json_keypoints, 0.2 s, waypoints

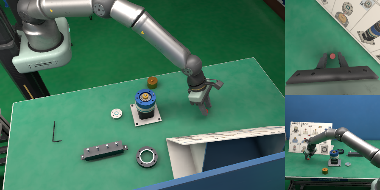R 658 -490 25, 33 -31 -89, -69 -73 0, 35. Camera 291 -962 827, 13 60 -79, 97 -23 -2
{"arm": {"points": [618.6, -453.4, 132.8, 676.6, -470.1, 25.5, 638.9, -510.1, 25.4]}}

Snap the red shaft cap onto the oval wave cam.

{"arm": {"points": [619.0, -454.3, 125.0, 676.5, -470.3, 17.4, 638.8, -510.2, 17.1]}}
